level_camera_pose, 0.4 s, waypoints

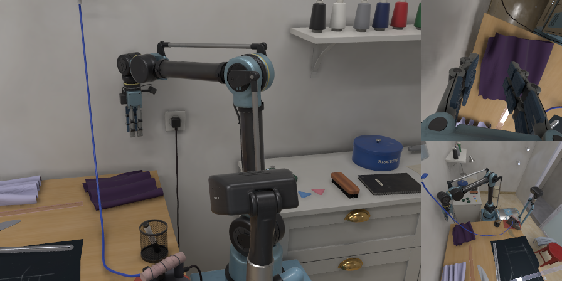R -286 629 1674, 0 100 -1, 35 -1 -94, 50. Camera 1636, 0 37 93, 100 -1 0
R429657668500600499535499406050

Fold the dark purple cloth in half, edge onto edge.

R402686659496600498540499408036
